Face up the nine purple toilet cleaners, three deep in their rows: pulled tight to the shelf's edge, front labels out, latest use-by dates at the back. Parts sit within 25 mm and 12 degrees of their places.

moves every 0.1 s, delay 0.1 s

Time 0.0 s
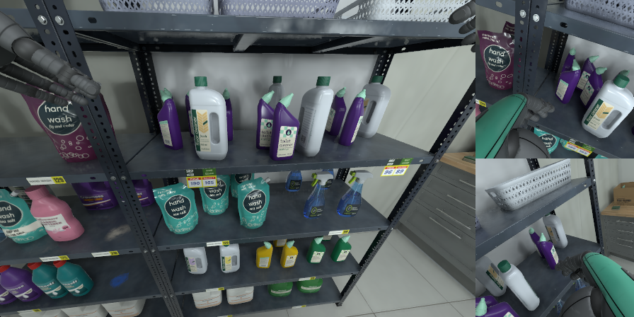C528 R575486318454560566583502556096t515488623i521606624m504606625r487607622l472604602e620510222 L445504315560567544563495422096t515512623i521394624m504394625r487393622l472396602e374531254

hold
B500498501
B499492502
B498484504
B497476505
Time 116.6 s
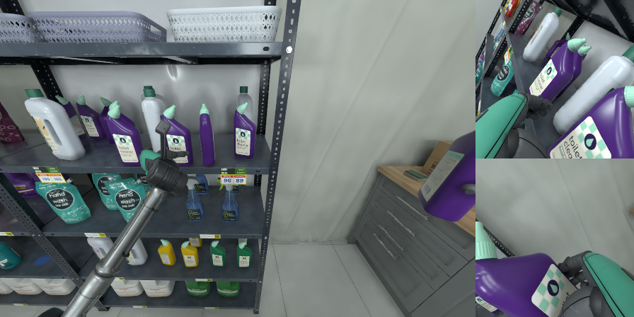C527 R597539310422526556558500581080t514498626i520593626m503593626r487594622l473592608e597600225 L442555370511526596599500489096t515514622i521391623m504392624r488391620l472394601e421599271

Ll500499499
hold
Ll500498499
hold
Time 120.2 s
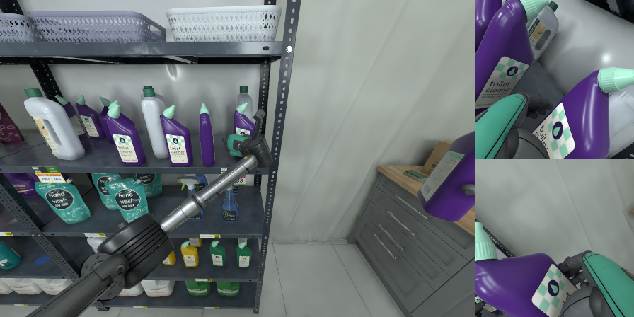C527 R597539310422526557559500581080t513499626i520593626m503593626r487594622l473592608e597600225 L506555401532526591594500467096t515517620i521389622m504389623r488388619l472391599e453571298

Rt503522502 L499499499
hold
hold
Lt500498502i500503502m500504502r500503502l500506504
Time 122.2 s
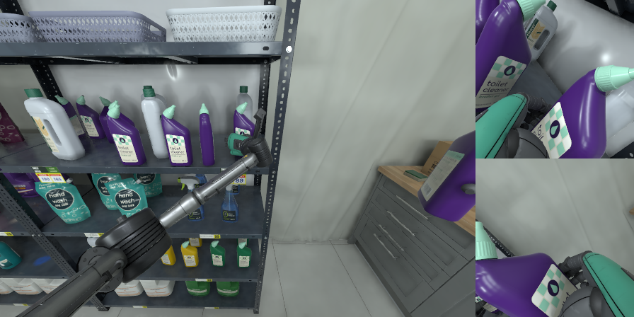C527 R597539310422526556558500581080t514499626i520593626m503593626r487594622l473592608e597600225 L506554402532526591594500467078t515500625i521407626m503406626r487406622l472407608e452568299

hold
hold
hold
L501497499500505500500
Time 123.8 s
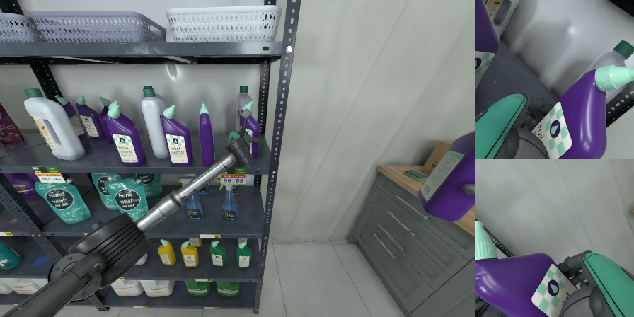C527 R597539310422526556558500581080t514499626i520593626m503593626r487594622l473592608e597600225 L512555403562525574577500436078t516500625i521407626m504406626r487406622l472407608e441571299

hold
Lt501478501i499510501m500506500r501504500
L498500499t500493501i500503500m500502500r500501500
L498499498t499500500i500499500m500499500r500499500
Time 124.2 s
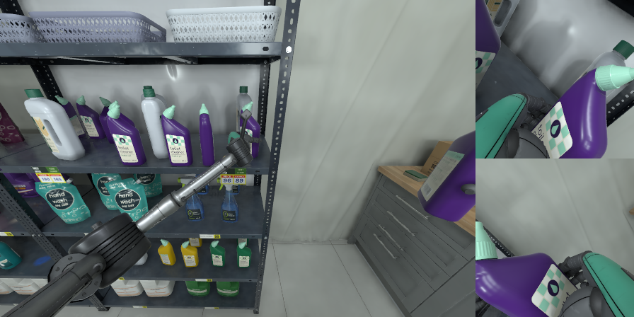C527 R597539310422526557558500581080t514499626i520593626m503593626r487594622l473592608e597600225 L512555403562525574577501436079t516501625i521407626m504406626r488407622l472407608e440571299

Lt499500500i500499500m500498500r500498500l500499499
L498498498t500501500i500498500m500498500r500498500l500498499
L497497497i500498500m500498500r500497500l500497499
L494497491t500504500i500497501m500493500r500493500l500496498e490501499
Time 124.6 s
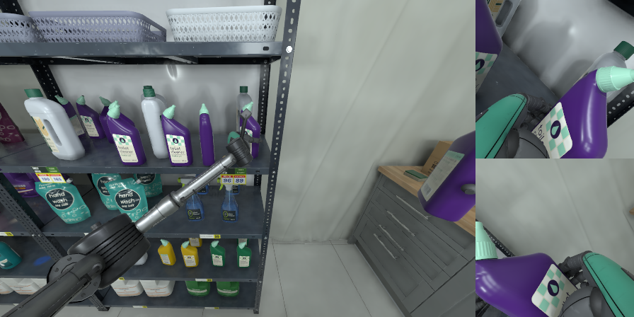C527 R597539310422526556558500581080t514499626i520593626m503593626r487594622l473592608e597600225 L511554402562526574577500436085t515504624i521405626m504404626r488404622l472406607e440571299

L490499485t500511498i500489498m500488499r500490499l500488494
L488500479t500513496i500487496m500486497r500486497l500487492
L489499476499501500500t500509496m500491497l499487492
L493499476i500493497
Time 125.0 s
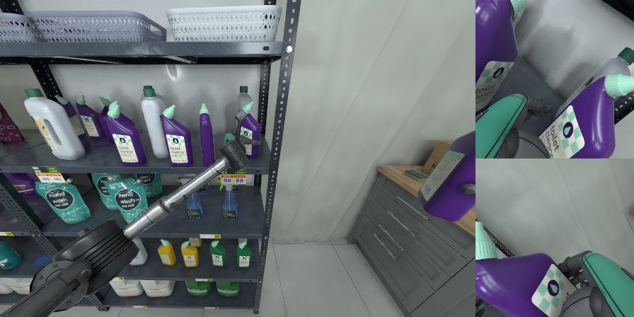C527 R597539310422526556558500581080t514499626i520593626m503593626r487594622l473592608e597600225 L507554396562526574577500436096t516515622i521394624m504391624r488391620l472395602e435574297

L497499480500501500500i500493497l500498498
L500500489l500498498
L500499496
Ll500498499e498497501
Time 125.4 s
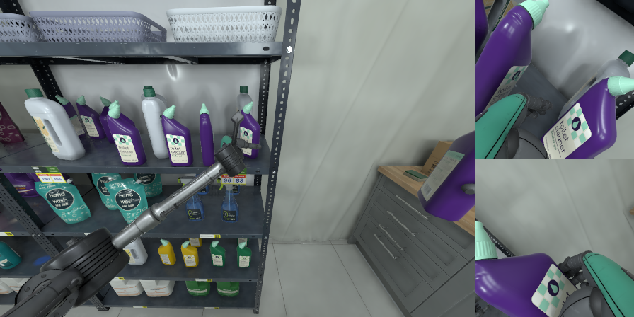C527 R597539310422526556558500581080t514499626i520593626m503593626r487594622l473592608e597600225 L506554389563526574576500435096t515517620i521389622m504389623r488388619l473395601e430577295

Li500498499
Ll499498498
L500500498l499497498
L500500489501496499500l499497498
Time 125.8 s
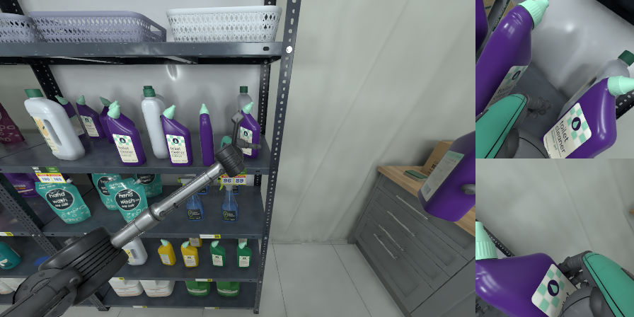C527 R597539310422526556558500581080t514499626i520593626m503593626r487594622l473592608e597600225 L506554389563526573576500435096t515517620i521389622m504389623r488388619l473394601e430576295

L499500478502492499500
L498497471503489498500
L496493468504488497500e506507497
L491489463504486498500e505505498
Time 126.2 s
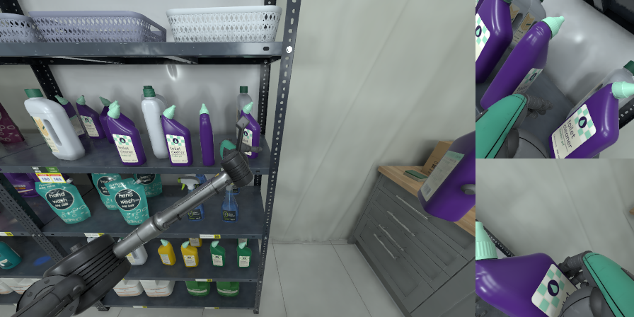C527 R597539310422526556558500581080t514499626i520593626m503593626r487594622l473592608e597600225 L505553380554522581584500445096t515517620i521389622m504389623r488388619l472390599e431580293

L483487460503485498500e503505498
L474484462502486499500e498503498
L466481467500488500500e496506495
L459479477497491501500e492506493
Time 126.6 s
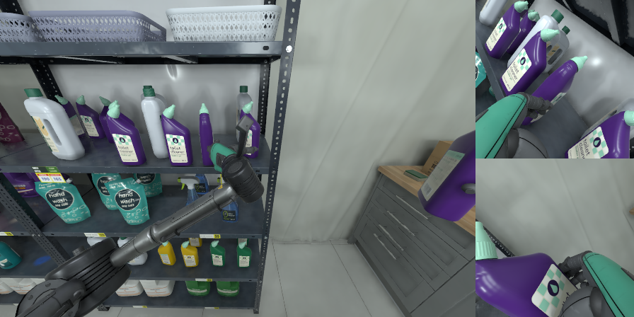C527 R597539310422526556558500581080t514499626i520593626m503593626r487594622l473592608e597600225 L496547365537518591593500463096t515517620i521389622m504389623r488388619l472390599e431581292

L453479487495494502500
L449477495493497503500
L449478500491499503500
L449480503490501503500e473487499
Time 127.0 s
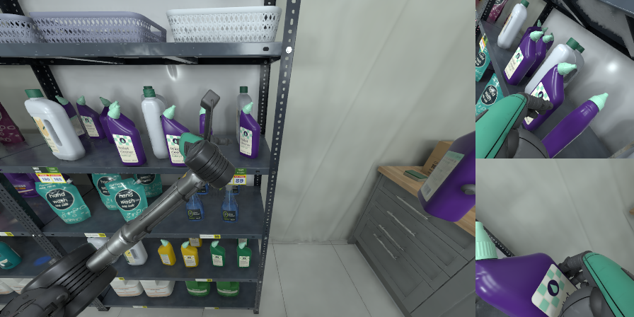C527 R597539310422526556558500581080t514499626i520593626m503593626r487594622l473592608e597600225 L476539360530527592595500469096t515517620i521389622m504389623r488388619l472390599e425582290

L448483505490501503500e472488497
L447488506492501503500e472491492
L447494508493500502500e472495488
L447502509496497501500e473499484
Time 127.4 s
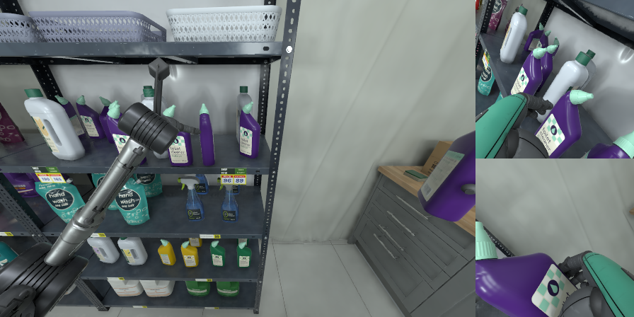C527 R597539310422526556558500581080t514499626i520593626m503593626r487594622l473592608e597600225 L454533362530540586595500468096t515517620i521389622m504389623r488388619l472390599e414578288

L449510510498495501500e475504480
L451517510501493500500e478509476
L454522510504491499500e481512473
L458527510507489499500e484514472
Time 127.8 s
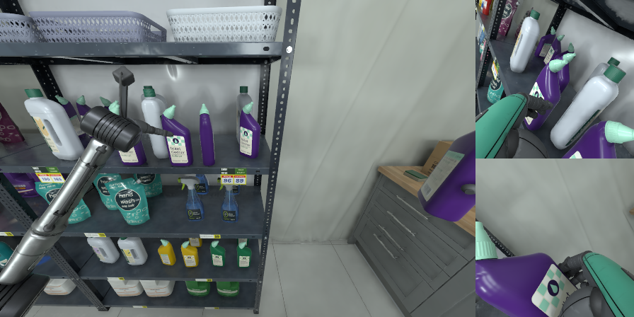C527 R597539310422526556558500581080t514499626i520593626m503593626r487594622l473592608e597600225 L432539367523542588597499475096t515517620i521389622m504389623r488388619l472390599e403579280

L461528510509488499500e488514474
L468530510509488499500e494514478
L474529509509489499500e498512483
L479521508506492500500
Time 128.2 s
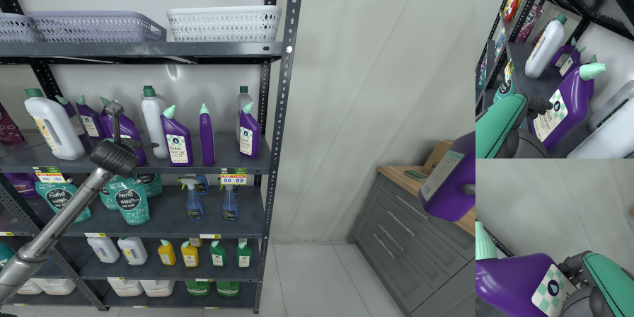C527 R597539310422526556558500581080t514499626i520593626m503593626r487594622l473592608e597600225 L416551372508531595600500491096t515517620i521389622m504389623r488388619l472390599e398585269

L482512506504495500500
L489505503502497500500
L496501501
hold
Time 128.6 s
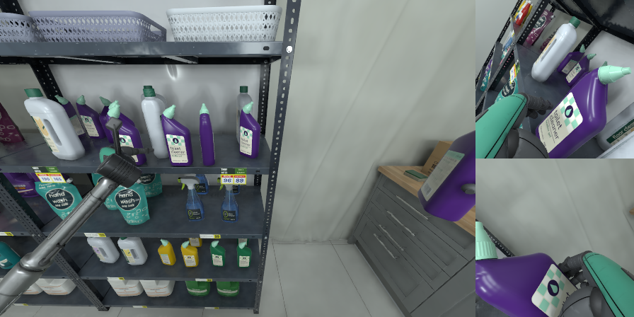C527 R597539310422526556558500581080t514499626i520593626m503593626r487594622l473592608e597600225 L410555374502526597600500498096t515517620i521389622m504389623r488388619l472390599e397587265

hold
hold
hold
L487500502
L475501505
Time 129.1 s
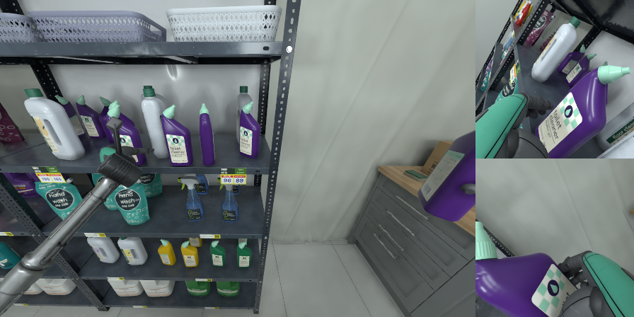C527 R597539310422526556558500581080t514499626i520593626m503593626r487594622l473592608e597600225 L410555375502526597600500498096t515517620i521389622m504389623r488388619l472390599e397587265

L475501514
Rt504522502i501487501m500490499r500497500 L481500521e500493509
L490500523e504493514
L497500520
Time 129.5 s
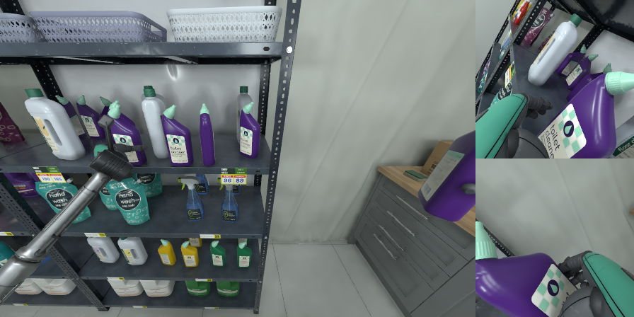C527 R597539310422526557558500581080t515498626i520593626m503593626r487594622l473592608e597600225 L400555382502526597600500498096t515517620i521389622m504389623r488388619l472390599e396585266

L500500511
hold
L500499499
hold
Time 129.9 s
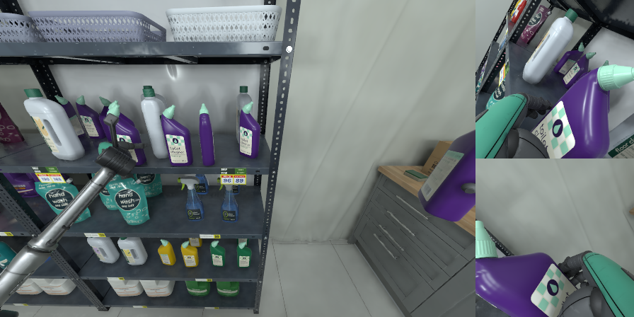C527 R597539310422526556558500581080t515498626i520593626m503593626r486593622l473592608e597600225 L400555386502526597600500498096t515517620i521389622m504389623r488388619l472390599e397584269

Rt501522502r500497500 Lt500498502i500507503m500503502r500503502l500507504
L499500500t500492504i500513503m500508503r500508503l500510506
L499500501t500488504i500515503m500512503r500512502l500511506
Lt500486502i500511500m500512501r500512501l500506503
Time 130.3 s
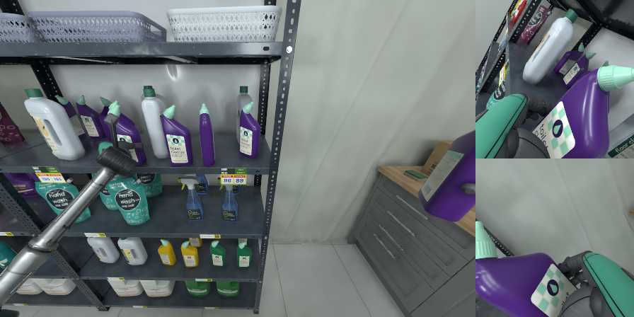C527 R597539310422526556558500581080t515498626i520593626m503593626r486593622l473592608e597600225 L400555386502526597600500498096t515513623i521400626m504394625r488393621l472398603e398584269

L500499501t500491501i500495498m500512500r500512500
Lm500511500r500512500
Lt500495501i500503500m500499500r500505500l501503502
Lt500482502i500514501m501500500l501505502
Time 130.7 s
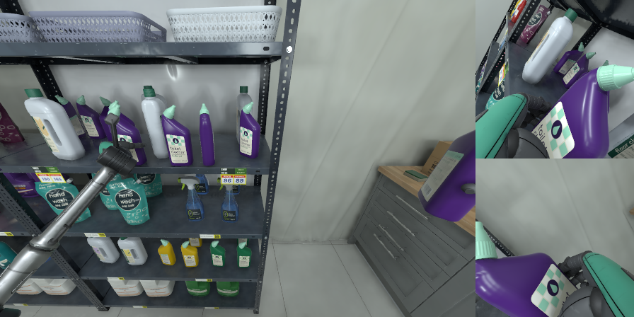C527 R597539310422526556558500581080t514498626i520593626m503593626r486593622l473592608e597600225 L400555386502526597600500498087t515504624i521398625m504407626r488407621l472402605e398584270

Lt501469501i499520502m500502500r500503500
L499500499500500499500t501469500i499515501m500506500r500505501
Lt501470499i499517501m500508500r500506501l500501501
hold
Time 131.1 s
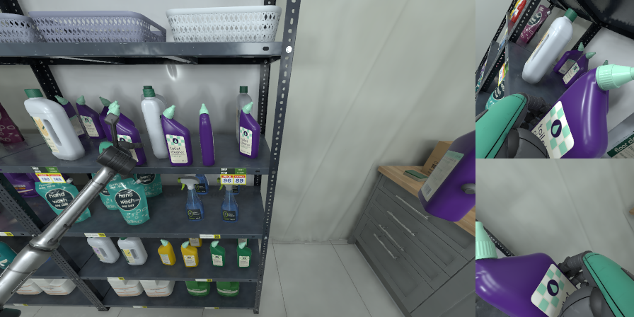C527 R597539310422526556558500581080t514498626i520593626m503593626r486593622l473592608e597600225 L400555386502526597600500498079t515499625i521406626m504405626r487406621l473407607e398584270

Li500517500
Rt501522502r500496500
Lt501477500i500513501m500506500r501504500
Lt500491501i500504501m500502500r500501500
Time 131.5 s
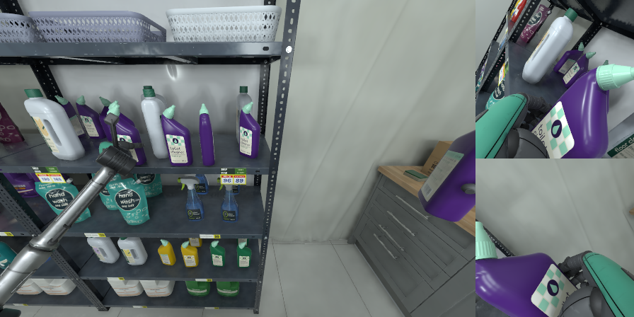C527 R597539310422526556558500581080t514498626i520593626m503593626r486593622l473592608e597600225 L400555386502526597600500498078t515500625i521407626m504406626r487406622l473408608e398584270

L499500498t500500501i499499500m500499500r500499500l500499500
L499500498500500500500t500501500i499498500m500498500r500499500l500498499
Lt500500501i499498500m500498500r500498500l500497499
L499500498t500500501i500498500m500497500r500497500
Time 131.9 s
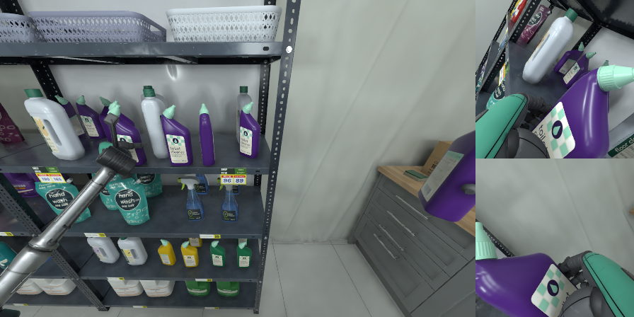C527 R597539310422526556558500581080t514498626i520593626m503593626r486593622l473592608e597600225 L400555386502526597600500498084t515503625i521405626m504404626r488405622l473408608e398584270

L499499497t500503500i500495500m500494500r500494500l499493497
L499499491t500510497i500490498m500489499r500490499l500490495
L499500483t500516494i500488496m500487497r500487497l500487493
L499500476500502500500t500511495i500491496r500490497
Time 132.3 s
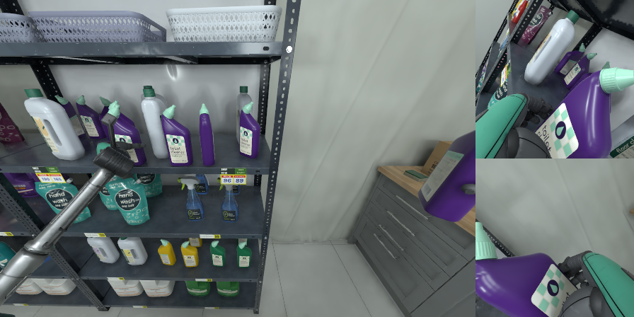C527 R597539310422526556558500581080t514498626i520593626m503593626r486593622l473592608e597600225 L400555383502526597600500498096t515510624i521397625m504396625r487396621l473400605e397585268

L499499473500503500500t500505497r500494498l499494496e483499476
L499499475500504500500l499497498
L499499480500505500500t502499501
L500500488500504500500t500500501l499497498
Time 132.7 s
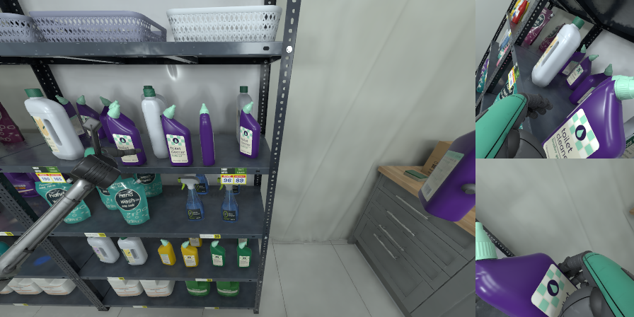C527 R597539310422526556558500581080t514498626i520593626m503593626r486593622l473592608e597600226 L400555373507526596600500493096t515518620i521390621m504389623r487388619l472393600e391585259

L500500496
hold
Lt500499500
hold
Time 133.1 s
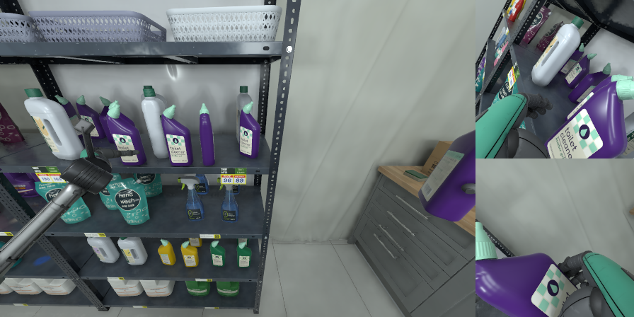C527 R597539310422526556558500581080t514498626i520593626m503593626r486593622l473592608e597600225 L400555371509526596600500491096t515518621i521390621m504388623r487388619l472391599e389584255

hold
L499498494
L500496490500499500500
L500497492
hold
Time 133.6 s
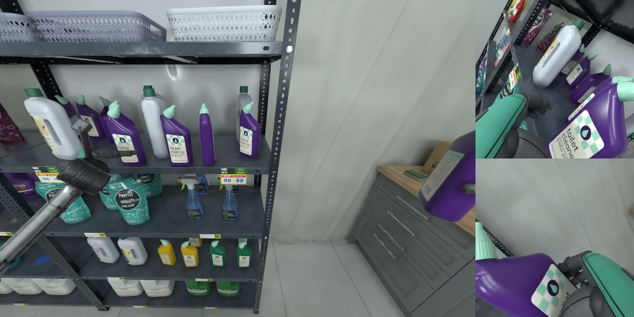C527 R597539310422526556558500581080t514498626i520593626m503593626r486593622l473592608e597600225 L400555369508526596600500491096t515517621i521390621m504388623r487388619l472391599e389584254

hold
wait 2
B500501500
B499507500
L499500499 B498518500
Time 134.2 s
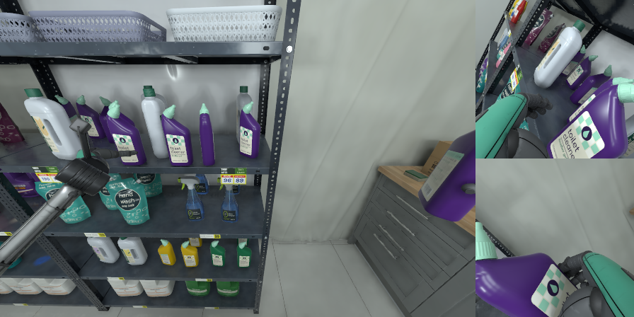C527 R597539310422526556558500581080t514498626i520593626m503593626r486593622l473592608e597600225 L400554368508526596600500492096t515517621i521390621m504388623r487388619l472391599e388584254

B498529499
B498534499
B498531499
B498521500
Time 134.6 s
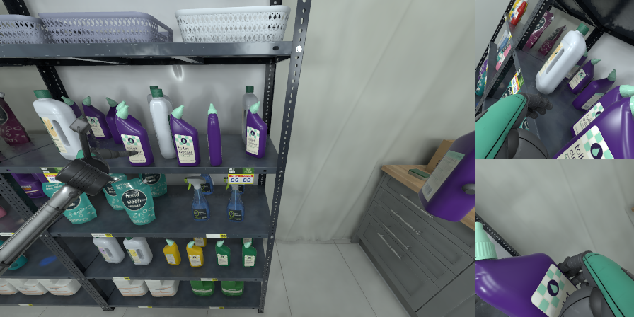C527 R597539310421525556558500581080t514498626i520593626m503593626r486593622l473592608e596600225 L400554368508526596600500492096t515517621i521390621m504388623r487388619l472391599e388585254

hold
hold
hold
hold
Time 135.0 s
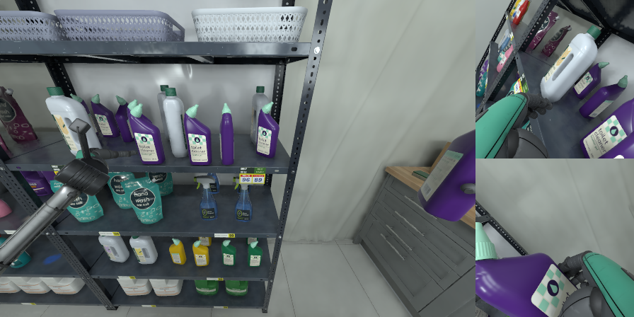C527 R597539310422526557559500581080t514498626i520593626m503593626r486593622l473592608e598600225 L400555368508526596600499492096t515517621i521390621m504388623r487388619l472391599e390584254

hold
hold
hold
hold
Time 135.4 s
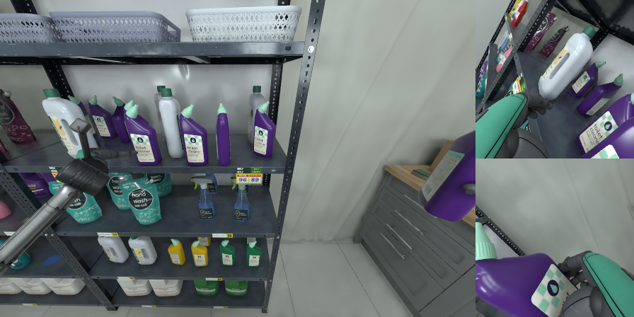C527 R597539310422526556558500581080t514498626i520593626m503593626r486593622l473592608e597600225 L400555368508526596600500492096t515517621i521390621m504388623r487388619l472391599e389585254

hold
Rt501522502i500487501m501490500r501496501
R499500502 L500497497500501500500
R491504509500501500500 L497491489501505500500
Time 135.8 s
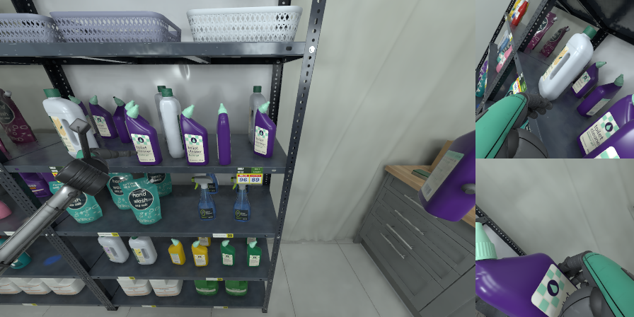C527 R597539310422526557559500581080t514498626i520593626m503593626r486594622l473592608e596600225 L400554368508526596600500492096t515517621i521390621m504388623r487388619l472391599e388584254

R486508518500502500500 L496481481501508499500
R481511528500502500500r501497500 L498471473502512499500
R478511535500503500500 L500464468502515500500
R476511540500504500500 L501463465501517500500
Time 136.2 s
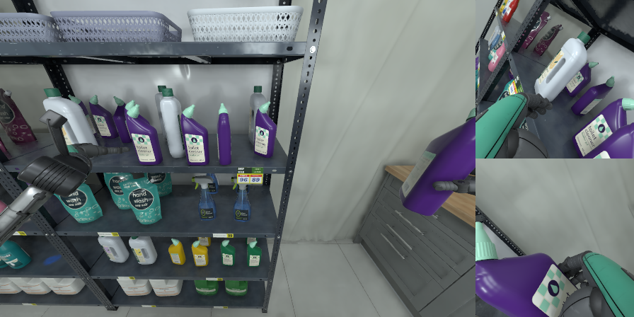C527 R593543318423525558560500580080t513499626i520593626m503594626r487594622l473592608e596601226 L400547361519524595598499481096t515517621i521390621m504388623r487388619l472391599e384582246

R474509541500505500500 L500467464500518500500
R470505541500507500500 L499473465499518501500
R467500540500509500500 L498480466498518501500
R464496537500511499500e501496534 L498486466497518501500
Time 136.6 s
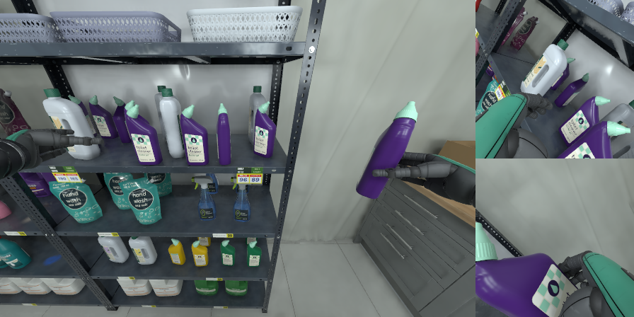C527 R582547335427525563565501576080t513499626i520593626m503594626r487594622l473592608e596601231 L401533346542525587590500456096t515517621i521390621m504388623r487388619l472391599e382582235

R461495534500513499500 L498493465498518501500
R457496529500515500500 L499501463498519501500
R454498525500516500500 L500508462499519500500
R452499520500518500500t504522502r500496500 L501514462501517499500e522523485
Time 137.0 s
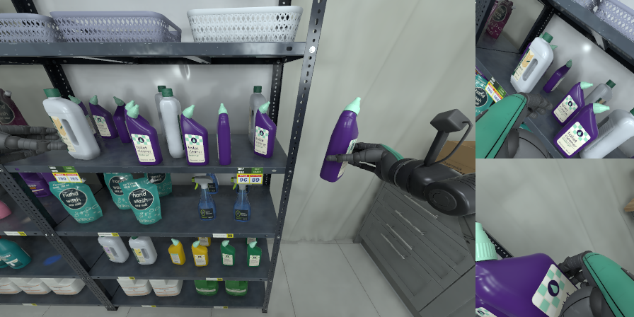C527 R566547351439526575578500563080t513499626i520593626m503594626r487594622l473592608e595600247 L401530330563529572575500434096t515517621i521390621m504388623r487388619l472391599e386587229

R452501517500518500500 L501516465502515498500
R452504515501517500500 L500513472501512498500
R453506516501517500500 L500508480500509499500
R456507516500515500500e458495529 L500504489500505499500
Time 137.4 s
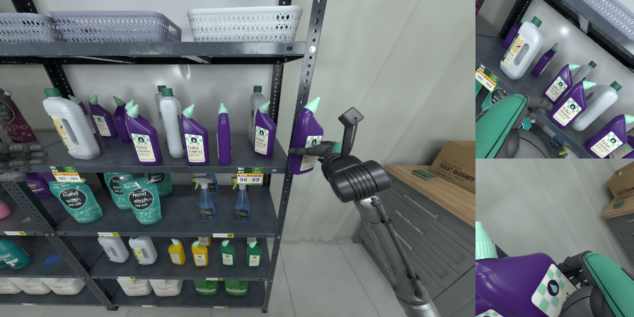C527 R547548359460526588591500541080t514499626i520593626m503593626r487594622l473592608e579601265 L403536315577526558560501420096t515517621i521390621m504388623r487388619l472391599e395596224

R461507516500513500500e471488528
R467509517500511500500e478485525
R473509518500510500500e477487520
R480505517500508500500
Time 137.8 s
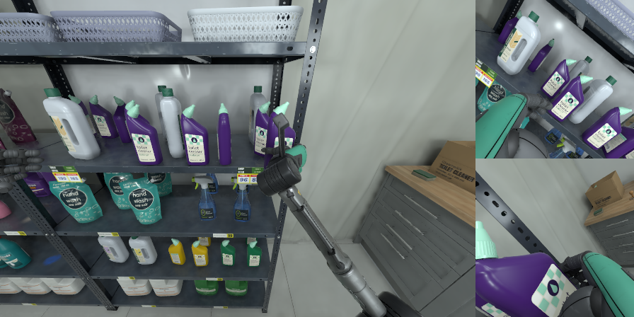C527 R530552367479526594598500522080t514499626i520593626m503593626r487594622l473592608e565597277 L403537312580526554556501417096t515517621i521390621m504388623r487388619l472391599e397597224

R486502514500506500500
R493500507
hold
hold
